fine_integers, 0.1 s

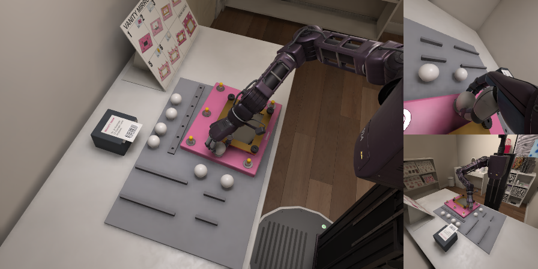R 465 -48 70, 0 0 -100, 77 64 0, 31, tips 13 16 104, 19 60 105, 5 60 105, -9 36 47, -18 35 42. Base. Camera 374 517 943, 15 -55 -82, -95 -32 4
46476,-4762,7007,-13295,-28446,16,3132,1282,1612,10443,1945,6008,10516,473,5999,10515,-859,3575,4669,-1832,3525,4237,0,0,0

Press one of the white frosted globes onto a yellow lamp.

46383,-4826,5847,-13311,-28452,9,1667,1656,5127,9130,1771,4333,10034,456,4396,9906,-870,3594,4647,-1780,3443,4309,8,-6,1
